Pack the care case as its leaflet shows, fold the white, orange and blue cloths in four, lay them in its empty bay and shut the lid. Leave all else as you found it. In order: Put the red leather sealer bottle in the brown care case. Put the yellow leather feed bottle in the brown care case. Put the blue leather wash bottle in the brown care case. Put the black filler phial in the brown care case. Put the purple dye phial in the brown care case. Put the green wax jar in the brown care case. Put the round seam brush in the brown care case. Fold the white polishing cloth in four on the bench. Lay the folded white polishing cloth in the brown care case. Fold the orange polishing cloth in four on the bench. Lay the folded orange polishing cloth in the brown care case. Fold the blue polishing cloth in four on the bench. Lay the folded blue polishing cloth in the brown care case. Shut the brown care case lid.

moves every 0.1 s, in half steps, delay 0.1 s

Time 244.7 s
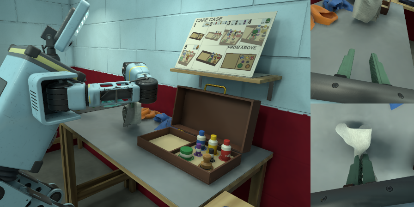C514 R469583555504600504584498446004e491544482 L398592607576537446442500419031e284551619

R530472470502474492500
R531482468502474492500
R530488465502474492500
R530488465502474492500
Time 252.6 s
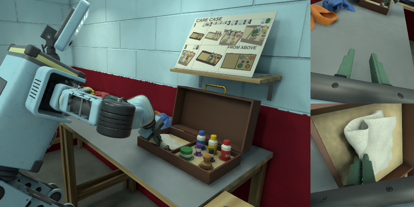C514 R508611492539585536563447556004e473549398 L398592607576537446442500419031e284551619

R498500499498500499512
hold
hold
hold
hold
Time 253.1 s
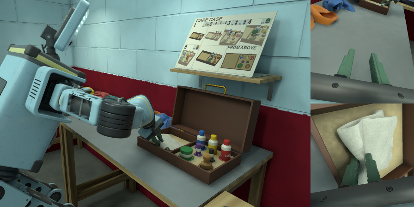C514 R507611492539585535563447557016e474549398 L398592607576537446442500419031e284551619

hold
R497494496
R493484492500500500503
R486468487
R479456483500500500505e477492478
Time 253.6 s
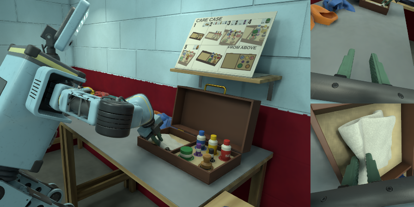C514 R506608491539585535563447557019e472548396 L398592607576537446442500419031e284551619

R473450483e472494475 Le500498500
R468448483500498500503e474494476
R468448487
R469458490499500502500
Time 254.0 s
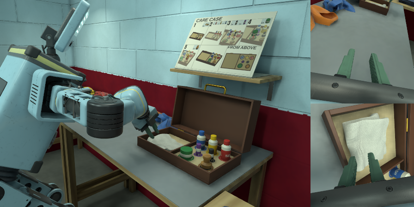C514 R500596487539585536562447557024e466546391 L398591607576537446442500419031e284551619

R483474494
R495490497e496486500
Re499480502
hold
